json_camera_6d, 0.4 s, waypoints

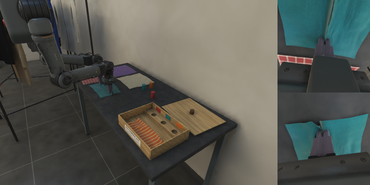R -222 -8 1309, 0 88 48, -83 26 -48, 3. L -322 -83 1441, 0 87 48, -83 27 -48, 3. Base. Camera 1402, 1 -88 -48
{"right": {"position": [-0.222, -0.008, 1.309], "rotation": [0.552, 0.405, -0.729, -0.834, 0.265, -0.484], "gripper": 0.003}, "left": {"position": [-0.322, -0.083, 1.441], "rotation": [0.554, 0.404, -0.728, -0.833, 0.267, -0.485], "gripper": 0.003}, "base": [0.000, 0.000, 0.000]}

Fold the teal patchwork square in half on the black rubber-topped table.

{"right": {"position": [-0.226, -0.027, 1.295], "rotation": [0.549, 0.405, -0.731, -0.836, 0.262, -0.483], "gripper": 0.005}, "left": {"position": [-0.326, -0.101, 1.428], "rotation": [0.554, 0.404, -0.728, -0.833, 0.267, -0.485], "gripper": 0.006}, "base": [0.000, 0.000, 0.000]}
